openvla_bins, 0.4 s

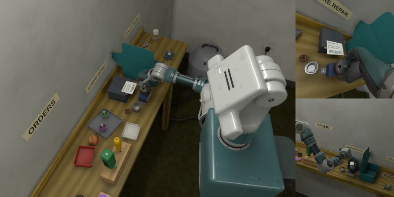R -18 -65 1393, 1 59 81, -63 -62 46, 48, tips 15 15 124, 21 78 125, 4 79 125, -12 71 122, -28 73 109. Base. Camera 1185, 0 -59 -81

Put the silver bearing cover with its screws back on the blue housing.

128 131 132 128 128 128 88 128 128 128 128 128 128 128 128 128 128 128 128 128 128 128 128 128 128
